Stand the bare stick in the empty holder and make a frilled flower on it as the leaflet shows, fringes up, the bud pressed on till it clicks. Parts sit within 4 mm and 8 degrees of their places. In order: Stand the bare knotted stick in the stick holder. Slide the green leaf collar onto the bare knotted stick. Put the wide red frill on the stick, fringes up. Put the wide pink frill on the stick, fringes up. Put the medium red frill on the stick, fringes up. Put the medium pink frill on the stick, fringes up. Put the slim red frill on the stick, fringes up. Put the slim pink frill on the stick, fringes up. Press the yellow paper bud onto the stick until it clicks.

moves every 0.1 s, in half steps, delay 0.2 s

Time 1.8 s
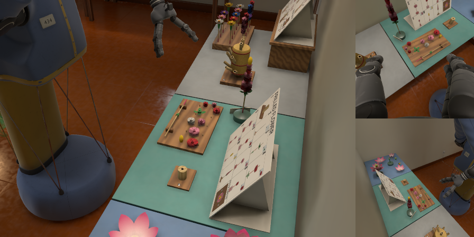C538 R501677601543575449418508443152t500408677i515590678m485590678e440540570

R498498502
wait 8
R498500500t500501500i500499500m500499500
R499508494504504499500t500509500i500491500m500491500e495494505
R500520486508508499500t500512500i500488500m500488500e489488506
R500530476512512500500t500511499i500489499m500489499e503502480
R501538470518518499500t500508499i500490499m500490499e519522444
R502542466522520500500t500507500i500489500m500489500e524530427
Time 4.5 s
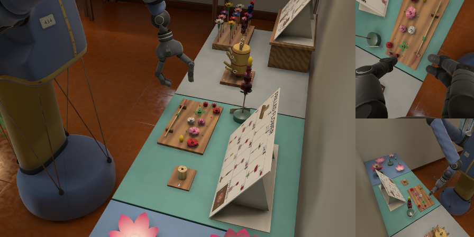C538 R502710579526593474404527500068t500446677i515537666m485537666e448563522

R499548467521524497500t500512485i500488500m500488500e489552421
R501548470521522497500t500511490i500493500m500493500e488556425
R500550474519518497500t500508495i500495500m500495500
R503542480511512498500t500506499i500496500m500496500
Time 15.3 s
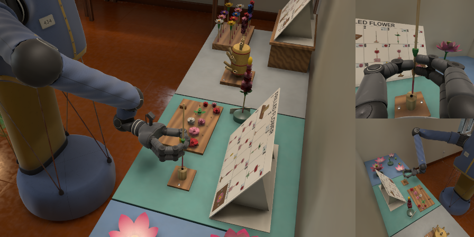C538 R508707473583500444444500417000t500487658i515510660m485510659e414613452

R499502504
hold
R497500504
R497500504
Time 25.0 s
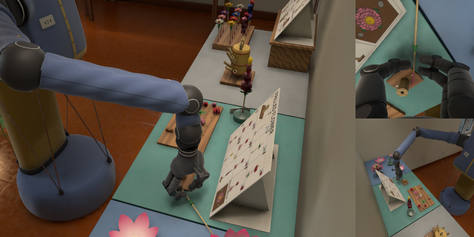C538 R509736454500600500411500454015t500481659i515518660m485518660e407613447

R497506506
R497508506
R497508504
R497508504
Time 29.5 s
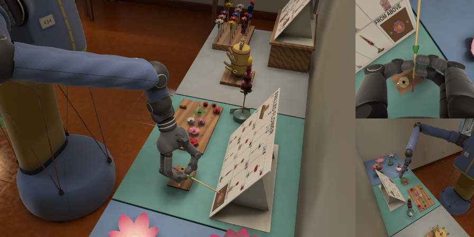C538 R509723460535587466420509440000t500488658i515511659m485511660e393604441

R503464545463490466500
R501470541463490464500e520538501
R500472538463490464500e519556497
R497476532463490466500
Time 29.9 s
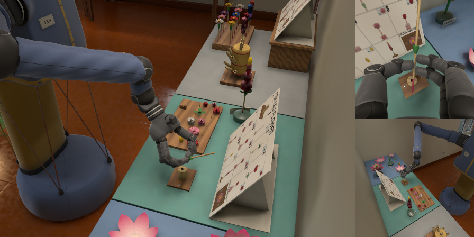C538 R510714468559563449428511431000t500488658i515511659m485511660e394602442

R497480528461490465500e543510521
R494484521463490466500e565460545
R492486513465490468500e590436570
R489488502466490470500e601452577
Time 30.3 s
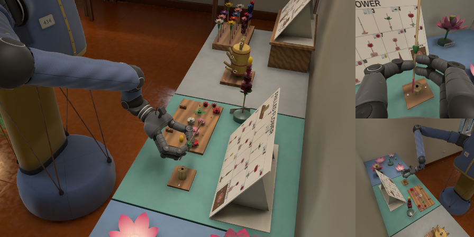C538 R510708474575531442437509423000t500488658i515511659m485511660e400609444

R494490501468490472500e583500560
R496502499477494480500e545540524
R494514497488498488500e520548503
R496510497e512532504
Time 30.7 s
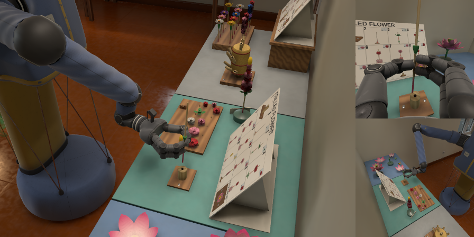C538 R509706475583502444444503417000t500488658i515511659m485511660e417601456

R500504502e509512506
R499498504498500500500e509504508
R499498504e509502506
hold
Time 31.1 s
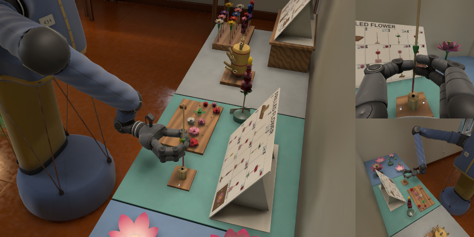C538 R508708474583497445445502417000t500488658i515511659m485511660e418607456

hold
hold
Rt500504498i500495498m500495497
hold
hold
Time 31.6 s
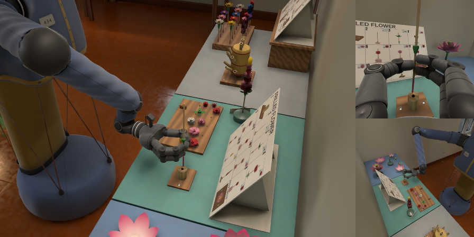C538 R508708474583497445445502416000t500488658i515511659m485511660e419608456

R497500504498500500500e506508503
R498504502496500501500e504518499
R496508501e502524498
R498504502e503518496
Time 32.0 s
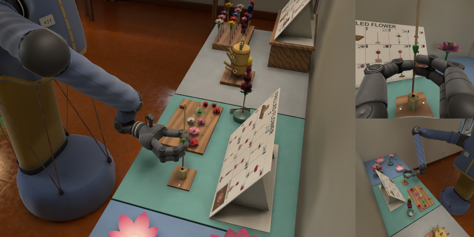C538 R508708474583496445445501416000t500488658i515510659m485510659e418609456

R497502504e506510503
hold
hold
hold
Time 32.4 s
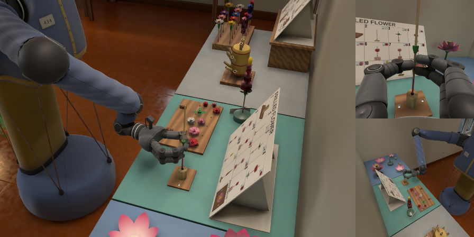C538 R508710474583496445445500416000t500488658i515510659m485510659e417613454

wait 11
R500498502
R502498502e505510505
R502498502e502514498
R500500502e502514498
Re504512503
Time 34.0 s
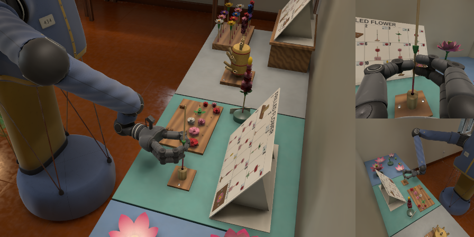C538 R508710474584497445445500416000t500488658i515510659m485510659e417614454

R497500504
R497500504
R500500502
R500500502
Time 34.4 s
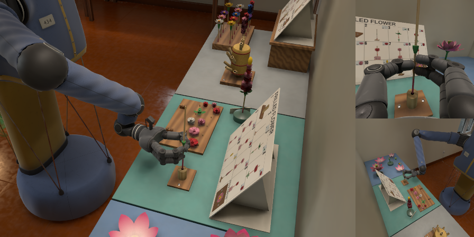C538 R508711474584496445445500416000t500488658i515510659m485510659e416617453

hold
R499500504
hold
R499500504
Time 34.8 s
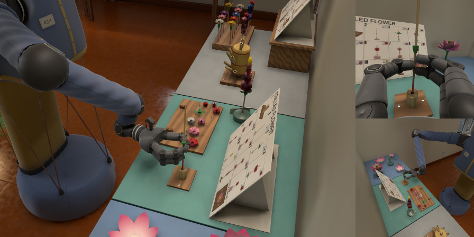C538 R508711473583496445445500416000t500488658i515510659m485510659e416617453

hold
R497500504
hold
R500500502
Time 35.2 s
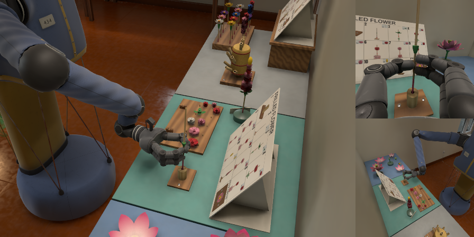C538 R508712474583496445445500416000t500488658i515510659m485510659e417617453

R500502502
R499502504
R497502504
R497502504
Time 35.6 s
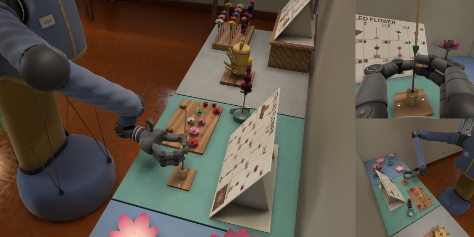C538 R508713473583496445445500416000t500488658i515510659m485510659e417618453

R497504504
R499506504
R499508504t500504499i500495497m500496498
R499508504
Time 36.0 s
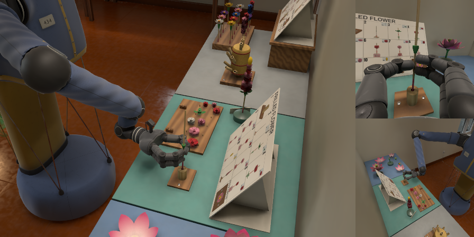C538 R508714473583496445445500416000t500488658i515510659m485510659e417619453

R498506502
R498506502
R500506502
R499508504
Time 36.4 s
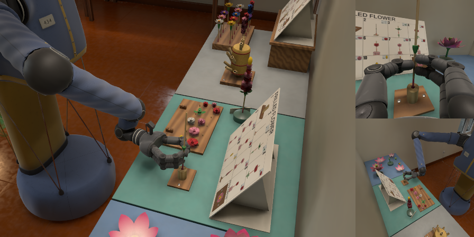C538 R508716473583496445445500416000t500487659i515510659m485510659e418620454

R497508504
R498494502
hold
hold
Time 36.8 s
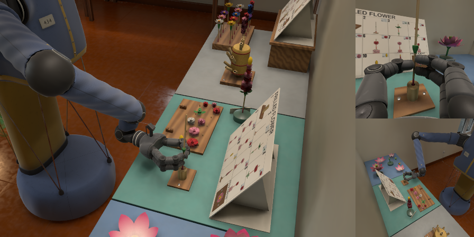C538 R508718474583496445445500416000t500487659i515510659m485510659e419622454

hold
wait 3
R499498504
R499500504
R497504504t500505497i500496498
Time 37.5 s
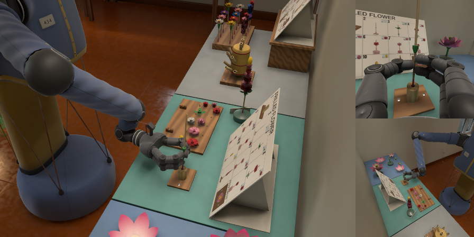C538 R508717474583496445445500416000t500487659i515510659m485510659e419621454

R497508504
R500508502
R500508502
R497496504
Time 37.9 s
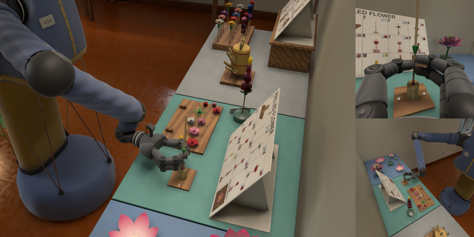C538 R508719474583496445445500416000t500487659i515510659m485510659e419622454

hold
R500494502
hold
hold
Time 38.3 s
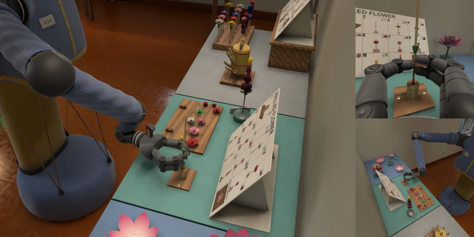C538 R508719474583496445445500416000t500487659i515510659m485510659e419623455

hold
R500500502
R500502502t500504498i500497499m500497499
R500504502i500498500
R500506502t500503499i500499500m500498500
R500508502t500502499
R500508502
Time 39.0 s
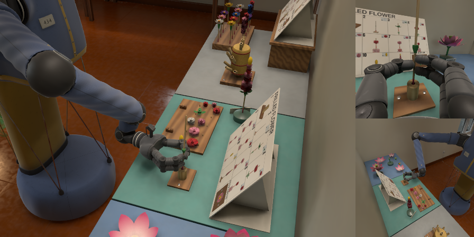C538 R508719474584496445445500416000t500487659i515510659m485510659e420623455

Rm500498499
Rt500502499
Ri500499500
hold
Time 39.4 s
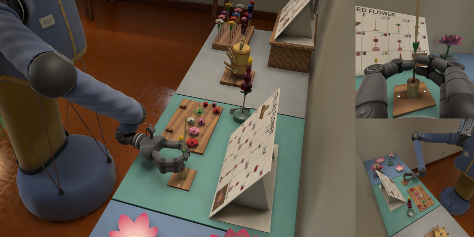C538 R508721474584496445445500416002t500486659i515511660m485511660e420624455

Rt500501500m500499499
Ri500499500m500499500
Rt500499500i500501500m500501500
Rt500498500i500502500m500502500
Rt500496500i500504500m500504500
Rt500495500i500505500m500505500
Rt500493500i500508500m500508500
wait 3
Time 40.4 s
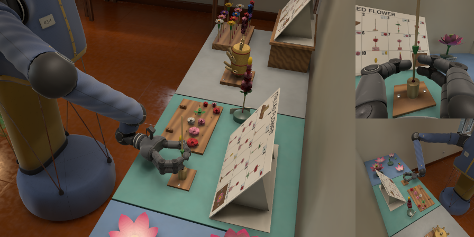C538 R508721474583496445445500416013t500481659i515516660m485517660e420624455

hold
hold
R497496506t500497500i500503500m500503500
R486492512t500489500i500512500m500511500
R474488520t500488500i500512500m500512500
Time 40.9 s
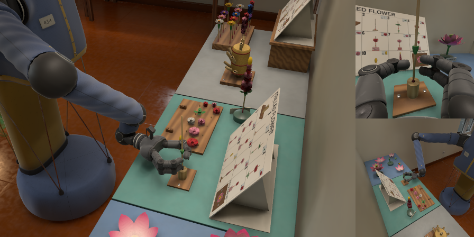C538 R508721474583496445445500416020t500478659i515520660m485521660e420624455

R472482532506500503500m500509500
R481476543515498505500
R499478544531498507500
R516486541545500511500
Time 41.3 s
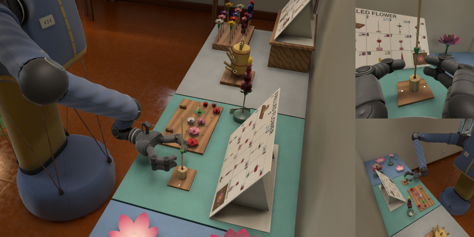C538 R504719479583500445445502417043t500466659i515532660m485532660e415626451

R524490540552506515500
R523494542552510517500
R519498546552514517500e515446521
R519496556550516514500e519470519
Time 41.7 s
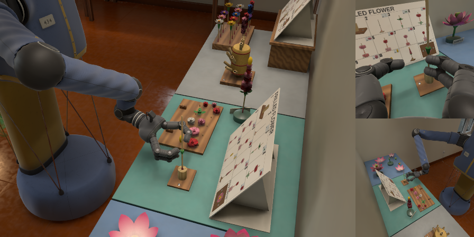C538 R507717487581524447442525422045t500465659i515533660m485533660e415616452

R520494562548522514500e526478525
R518498564546526514500e535478532
R516500565544530513500e548460551
R514502565542534513500e554438566
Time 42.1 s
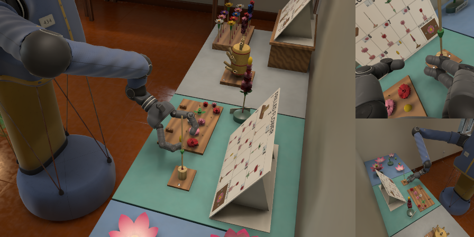C538 R511718498570551451429544445045t500465659i515533660m485533660e419609456

R515500569541538511500e555440572
R514500573537538510500e548452567
R514504573537540510500e542464562
R514504573537540510500e536484551
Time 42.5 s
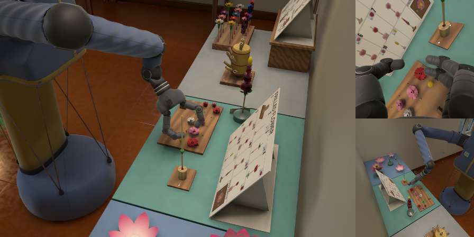C538 R514720512553571453416550481045t500465659i515533660m485533660e431598470

R514504575535542510500e534484550
R514506575535542510500e533490548
R513506579533542511500
R513508579533542511500e525530520
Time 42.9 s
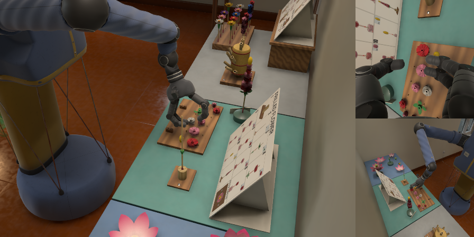C538 R517722528535585460413545521045t500465659i515533660m485533660e440591483

R513510579535542512500e522514526
R515510580535540512500e522512528
R515512582534540514500e520536513
R515518583534538516500e520558503
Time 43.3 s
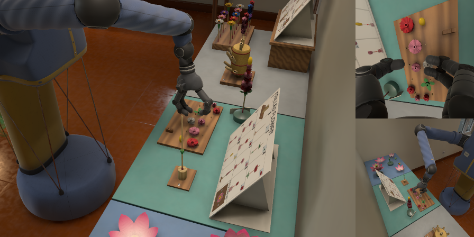C538 R520725545516595475423528557045t500465659i515533660m485533660e446593491

R518522578532532513500e521564506
R517528570526526512500e519560507
R510530548515514507500
R503526529
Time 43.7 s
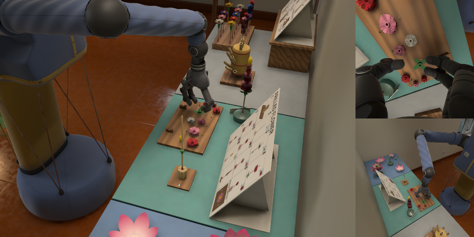C538 R523729563502600496440505580045t500465659i515533660m485533660e451601495

R500514514
hold
hold
hold
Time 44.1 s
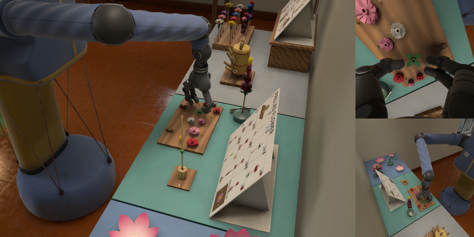C538 R524734569500600500443500582045t500465659i515533660m485533660e454608497

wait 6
R500500502
R500504502
R502508502
R502508502
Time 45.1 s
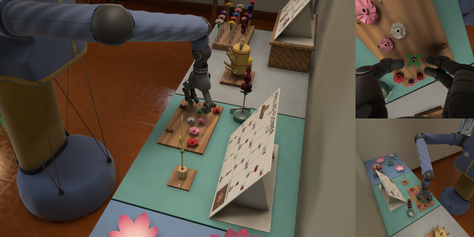C538 R524734568500600500442500582045t500465659i515533660m485533660e454608497

R502508502
R502508502
R502508502
R500508502
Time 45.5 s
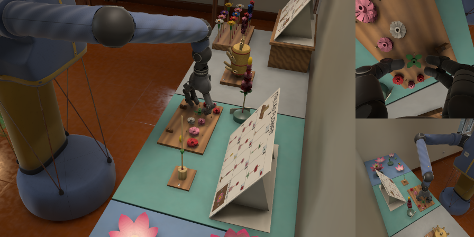C538 R525736568500600500442500582045t500465659i515533660m485533660e454610497

R498508502
R498508502
R500506502
R500504502
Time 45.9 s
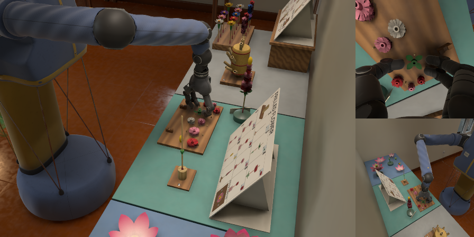C538 R525739569500600500442500582045t500465659i515533660m485533660e455611497

R500504502
R498504502
R498504502
hold
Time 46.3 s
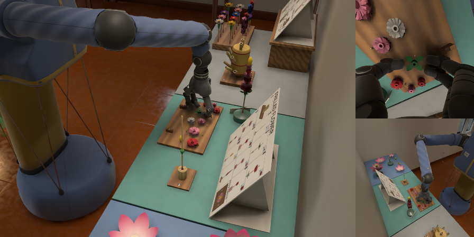C538 R525740568500600500442500582045t500465659i515533660m485533660e455612497

R499502504
R499504504
R500498502t500498501
Rt500500501i500498500m500498500
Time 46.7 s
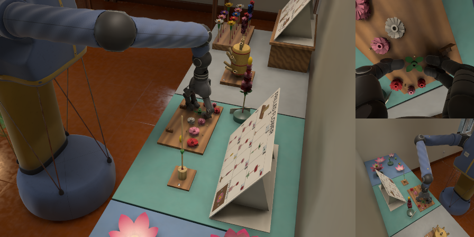C538 R525741569500600500442500582045t500466659i515533660m485532660e455613498

R498498502t500502499
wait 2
Rt500503499
Rt500499500i500502500m500502500
R500496502
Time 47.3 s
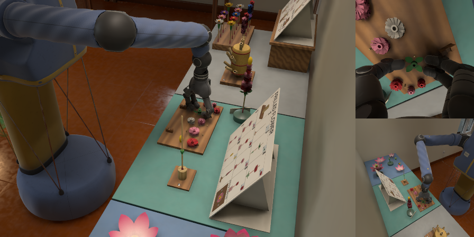C538 R525741569500600500443500582040t500468658i515531660m485531660e455613497

R500494502t500503501i500497500m500497500
Rt500512500i500488500m500488500
Rt500513500
Rt500510500i500489500m500489500
Rt500498498i500501499m500501499
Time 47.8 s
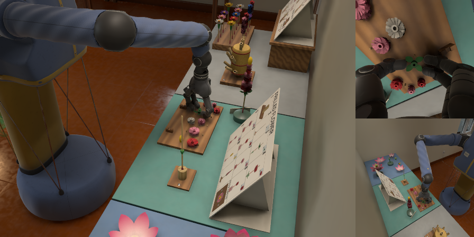C538 R525741569500600500442500582030t500474659i515526660m485526660e455613497

Rt500499497i500501498m500500498
R500500502m500501498
Rt500504498i500497499m500497499
Rt500504500
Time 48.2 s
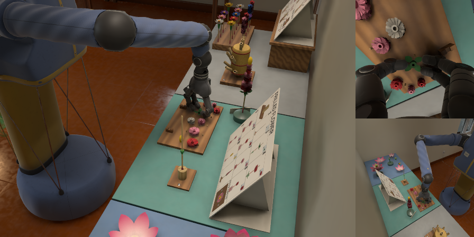C538 R525741569500600500442500582029t500473658i515525659m485525660e455613497

Rt500503500
hold
hold
R498484502
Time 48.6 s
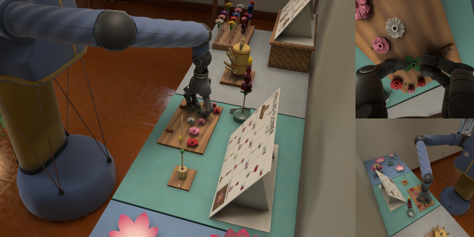C538 R525741569500600500442500582028t500473659i515524660m485523659e455613497

R498466498
R497444483
R496432465
R495426444
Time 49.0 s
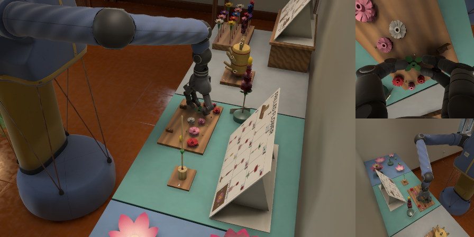C538 R525736568500600500442500582028t500473659i515524660m485523659e454611497

R491428430500498502500e462452459
R491432419
R489434417500498502500
R487436417e454446462
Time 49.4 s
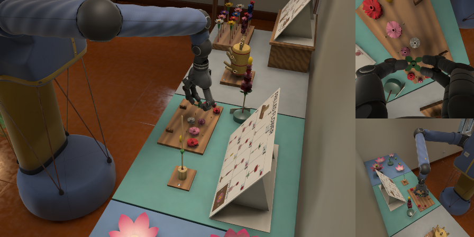C538 R524723557500600500442500582028t500473659i515524660m485523659e447601489

R487438417500498502500e452430472
R487436417500496500500e452442472
R485438417e451462466
R485438417498498500500
